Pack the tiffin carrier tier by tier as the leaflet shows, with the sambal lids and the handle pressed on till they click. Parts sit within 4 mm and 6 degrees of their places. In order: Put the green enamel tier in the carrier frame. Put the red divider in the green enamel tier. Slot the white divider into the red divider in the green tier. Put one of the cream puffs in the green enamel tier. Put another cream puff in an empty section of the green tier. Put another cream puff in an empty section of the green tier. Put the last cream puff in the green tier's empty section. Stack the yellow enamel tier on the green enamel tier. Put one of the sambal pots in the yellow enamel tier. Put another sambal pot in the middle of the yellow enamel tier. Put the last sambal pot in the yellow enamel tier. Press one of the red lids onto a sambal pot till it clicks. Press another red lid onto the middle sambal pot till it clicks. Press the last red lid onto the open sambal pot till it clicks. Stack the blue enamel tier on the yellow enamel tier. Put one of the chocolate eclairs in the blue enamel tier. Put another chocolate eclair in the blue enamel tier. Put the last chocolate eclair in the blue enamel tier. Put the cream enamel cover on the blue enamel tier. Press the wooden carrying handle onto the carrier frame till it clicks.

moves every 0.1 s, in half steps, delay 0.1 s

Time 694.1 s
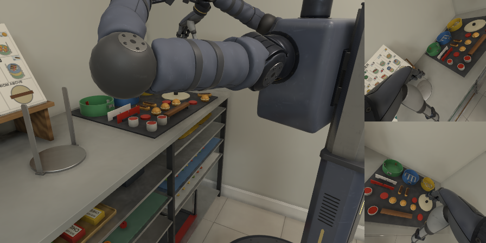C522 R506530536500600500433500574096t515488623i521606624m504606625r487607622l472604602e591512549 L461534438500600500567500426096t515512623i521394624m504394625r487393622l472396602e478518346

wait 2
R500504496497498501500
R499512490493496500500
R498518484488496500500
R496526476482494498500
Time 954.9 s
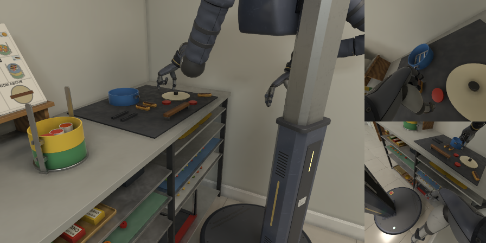C522 R615594533515592464403521513096t515488623i521606624m504606625r487607622l472604602e690519503 L480590579500600500599500489038t515490624i515417625m507457574r490460566l478461560e510545495

L501544498500502500500
L501552498
L501554498
L500550500
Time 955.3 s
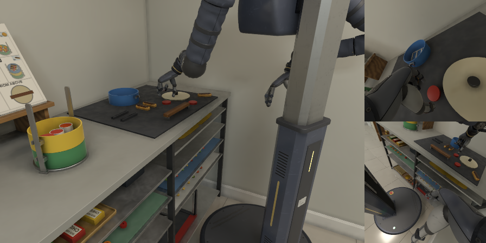C522 R615594533515592464403521513096t515488623i521606624m504606625r487607622l472604602e690519503 L480602578500600500599500488038t515490624i515417625m507457574r490460566l478461560e511546495

L500538500
L500524500
L500512500
hold
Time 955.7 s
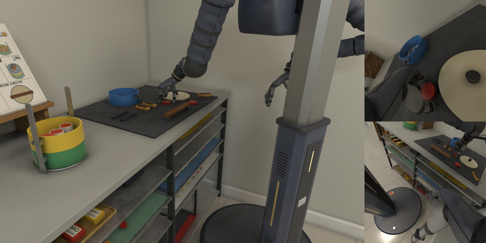C522 R615594533515592464403521513096t515488623i521606624m504606625r487607622l472604602e690519503 L480608579500600500599500488038t515490624i515417625m507457574r490460566l478461560e512545496

hold
Lt500495500i500504500
Li500505500
Lt500495500
Lt500496500i500505500
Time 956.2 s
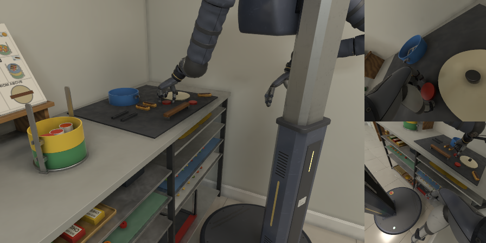C522 R615594533515592464403521513096t515488623i521606624m504606625r487607622l472604602e690519503 L480608579500600500599500488032t515486624i515420625m507457574r490460566l478461560e512545496

Li500505500
Lt500497500i500505500
Lt500496500i500506500
Lt500497500i501504500
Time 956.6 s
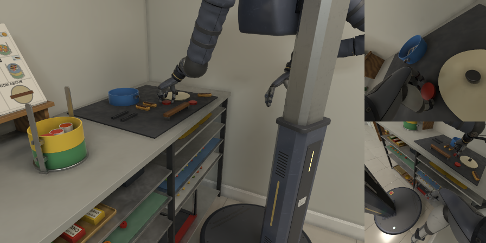C522 R615594533515592464403521513096t515488623i521606624m504606625r487607622l472604602e690519503 L480607579500600500599501488028t515483624i514424626m507457574r490460566l478461560e512545495

Lt500493499i501508499m500500498r500500498l501499498
Lt501489498i502512498m500500497r500500497
L500500500m500500497r500500497l501500497
L500488500t501488498i502513498m500500497r500500497l501500497
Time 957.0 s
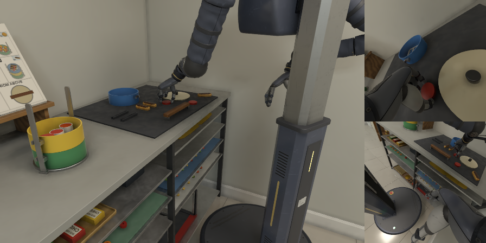C522 R615594533515592464403521513096t515488623i521606624m504606625r487607622l472604602e690519503 L480607578500600500599500488026t515482624i515425626m507457571r490460563l479460557e512546495

L499474502i501513498m500500497r500500497
L499456502m500500497r500500497l500500498
L500446500m500500497r500499497l500500498
L500444500
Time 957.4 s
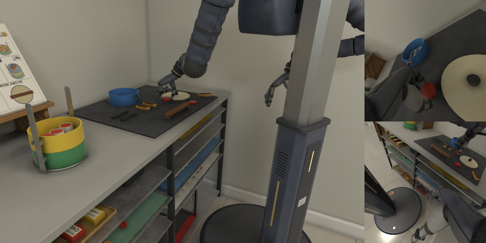C522 R615594533515592464403521513096t515488623i521606624m504606625r487607622l472604602e690519503 L480599579500600500599500488026t515482624i515425626m507457568r490460560l479460554e512546494

L500448500m500500497r500499497l500499498e487496499
L499460502
L497474501
L500488500m500499498r500499499l500499499
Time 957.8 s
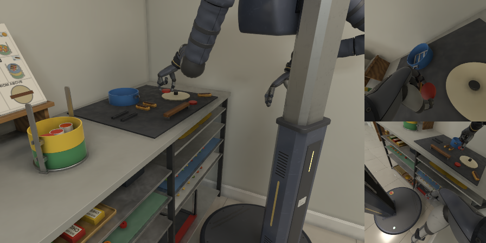C522 R615594533515592464403521513096t515488623i521606624m504606625r487607622l472604602e690519503 L479591579500600500599500488026t515482624i515425626m507457565r490459557l478459552e510545494

hold
hold
L499484497m500499499r499499499l500499499
L493466493
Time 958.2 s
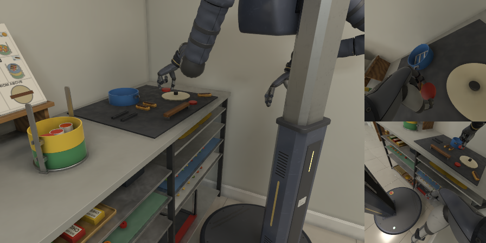C522 R615594533515592464403521513096t515488623i521606624m504606625r487607622l472604602e690519503 L480590578500600500599500488026t515482624i515425626m507456563r490458556l478459552e510545494

L477450476
L462444459
L447444442499500502500
L437450431501502503500
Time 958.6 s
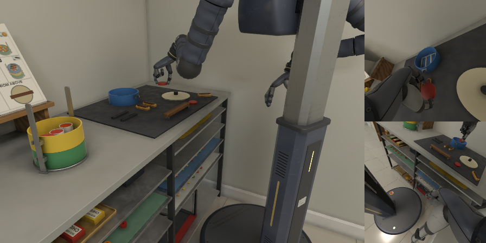C522 R615594533515592464403521513096t515488623i521606624m504606625r487607622l472604602e690519503 L472577571499600500599501488027t515482624i515425626m507455562r489457556l478458551e504546488

L432458425e453498436
L430462424499502502500e452494434
L428466423e457492434
L428470423501500503500e461488432
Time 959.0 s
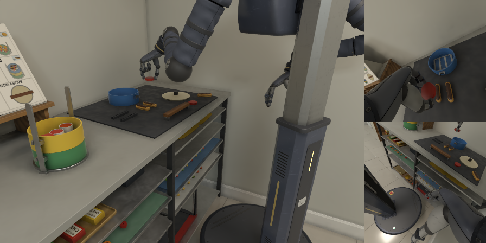C522 R615594533515592464403521513096t515488623i521606624m504606625r487607622l472604602e690519503 L457569554498600500599502487027t515482624i515425626m507455562r489457556l478458551e495545474

L430470421501500503500
L431470419500500504500
L433472416
L436472415501502503500
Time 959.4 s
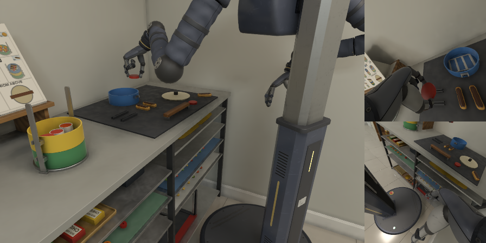C522 R615593533515592464403521513096t515488623i521606624m504606625r487607622l472604602e690519503 L442563537495600501599505487027t515482624i515425626m507455562r489457556l478458551e488541458

L437472414501502503500
L441472412e478468419
L444470409499500502500
L447470409500500504500
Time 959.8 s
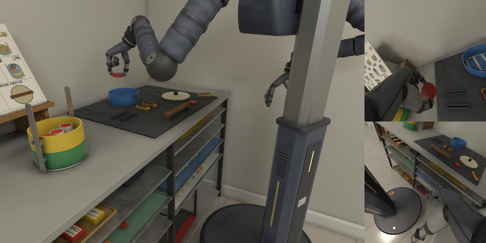C522 R615594533515592464403521513096t515488623i521606624m504606625r487607622l472604602e690519503 L429557518494600501599506486027t515482624i515425626m507455562r489457556l478458551e484535441

L449472405
L452472405501502503500
L455470404501502503500
L459470402
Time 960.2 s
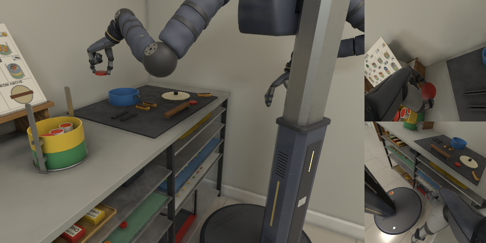C522 R615593533515592464403521513096t515488623i521606624m504606625r487607622l472604602e690519503 L419550498491600502598509484027t515482624i515425626m507455562r489457556l478458551e486528425

L463472400499500502500
L465472399500500504500
L465474399500500504500
L466478397
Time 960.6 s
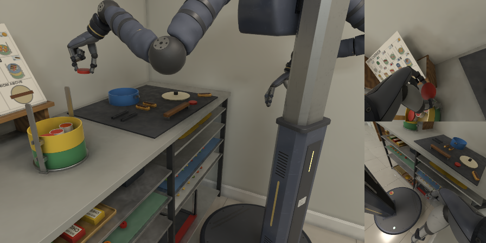C522 R615594533515592464403521513096t515488623i521606624m504606625r487607622l472604602e690519503 L411544476489599502598511484027t515482624i515425626m507455562r489457556l478458551e492524415

L467486396501502503500e533484464
L467500396
L469522401
L472546411498500503500
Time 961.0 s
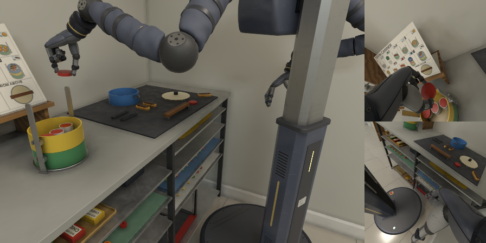C522 R615593533515592464403521513096t515488623i521606624m504606625r487607622l472604602e690519503 L404544454488599503598512483027t515482624i515425626m507455562r489457556l478458551e499522408

L478570427
L484590444501500503500
L488602466
L495604482
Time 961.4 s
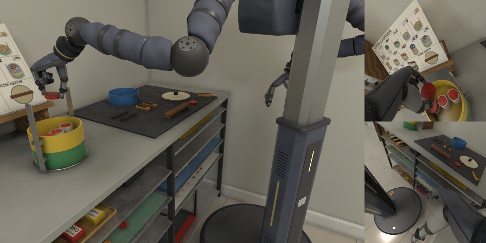C522 R615593533515592464403521513096t515488623i521606624m504606625r487607622l472604602e690519503 L400559442487599503598513483027t515482624i515425626m507455562r489457556l478458551e504524408

L499596494
L500580500
L502558501
L502536501
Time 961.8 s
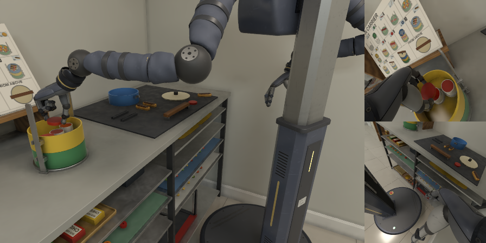C522 R615593533515592464403521513096t515488623i521606624m504606625r487607622l472604602e690519503 L400580441487599503598513483027t515482624i515425626m507455562r489457556l478458551e506530413

L502518501
hold
hold
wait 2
L498504499
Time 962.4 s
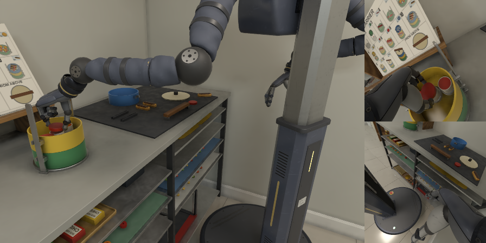C522 R615594533515592464403521513096t515488623i521606624m504606625r487607622l472604602e690519503 L400582441487599503598514483027t515482624i515425626m507455562r489457556l478458551e507531413

L497508501
L499508502
L500508500
L501508498
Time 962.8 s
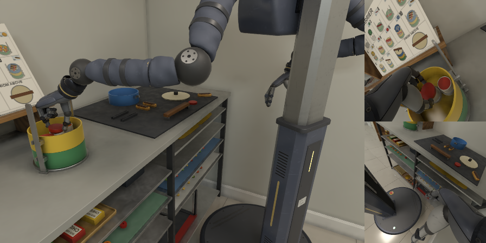C522 R615593533515592464403521513096t515488623i521606624m504606625r487607622l472604602e690519503 L400583441486599503598514483027t515482624i515425626m507455562r489457556l478458551e506531414

L500506500
L500504500
L500504500
L499504502
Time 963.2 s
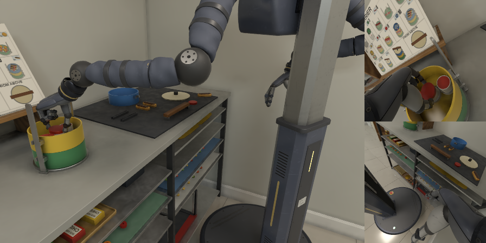C522 R615593533515592464403521513096t515488623i521606624m504606625r487607622l472604602e690519503 L400585441487599503598514483027t515482624i515425626m507455562r489457556l478458551e506532414

L497502501
L497502501
L497502501
L494502501499500494500
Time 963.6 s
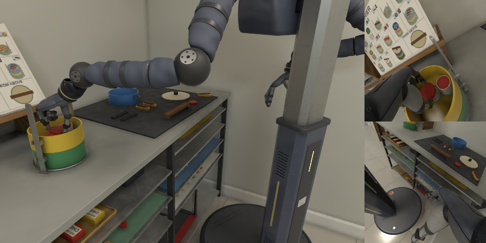C522 R615593533515592464403521513096t515488623i521606624m504606625r487607622l472604602e690519503 L399585441487599503598514483027t515482624i515425626m507455562r489457556l478458551e506532415

L494502501498500489500
L497502501497500486500
L497500501497500486500
L498500499499500487500
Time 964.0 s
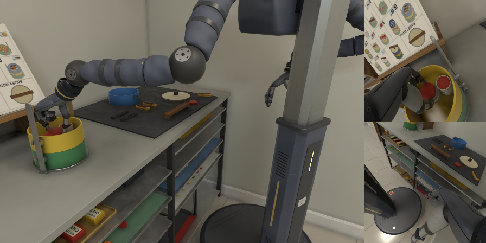C522 R615594533515592464403521513096t515488623i521606624m504606625r487607622l472604602e690519503 L399586441494600501598506483027t515482624i515425626m507455562r489457556l478458551e501529415

L500500500498500492500
L502500501499500494500
hold
L500500500
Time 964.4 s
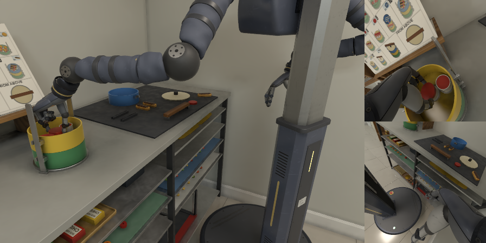C522 R615593533515592464403521513096t515488623i521606624m504606625r487607622l472604602e690519503 L399586441500600500598500483027t515482624i515425626m507455562r489457556l478458551e499528415

hold
hold
L500502500t501485498i502514497
L500504500t501482497i502517496
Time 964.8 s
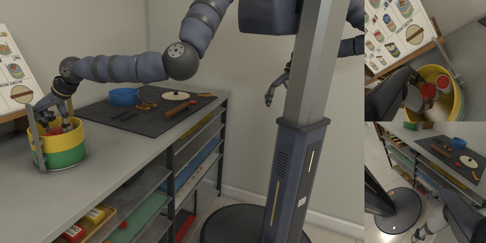C522 R615593533515592464403521513096t515488623i521606624m504606625r487607622l472604602e690519503 L399586441500600500598500483027t515482624i515425626m507455562r489457556l478458551e499528415

L500508500i502518496
L500510500
hold
hold
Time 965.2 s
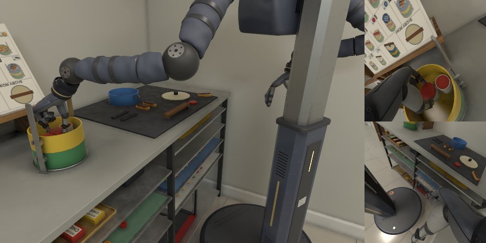C522 R615594533515592464403521513096t515488623i521606624m504606625r487607622l472604602e690519503 L399586441500600500598500483026t515482624i515426625m507455562r489457556l478458551e499529415

hold
L500504500
L500502500t501486498i502513498
L501502498t500495499i500504499
Lt500501500i500499500
L500502500t500502500i500498500
Lt500503500i500498500
L500500500t500504500i500497500
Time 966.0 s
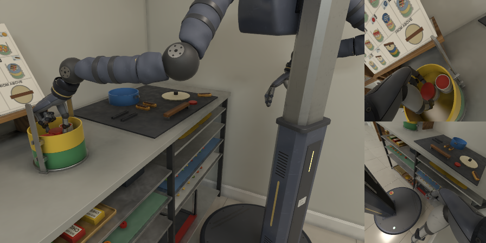C522 R615594533515592464403521513096t515488623i521606624m504606625r487607622l472604602e690519503 L399587441500600500598500483030t515484624i515423625m507455562r489457556l478458551e499529415

Li500496500m500501505r500501504l501502503
Lm500502507l501503504
Lm500501508r500502507l500501503
Lm500500506l501502503
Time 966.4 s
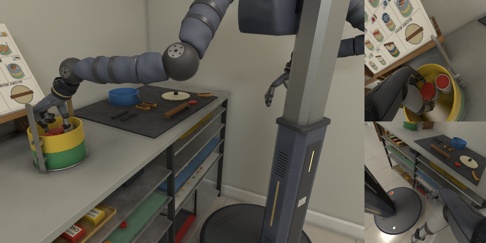C522 R615593533515592464403521513096t515488623i521606624m504606625r487607622l472604602e690519503 L399587441500600500598500483034t515487624i515419625m507457569r490459560l478460554e499529415

Lm500500504r500500504l501502503
Lm500500503r500500502l501501503
Lr500500502
Ll500500501
Lr500500501l500500501
L500496500
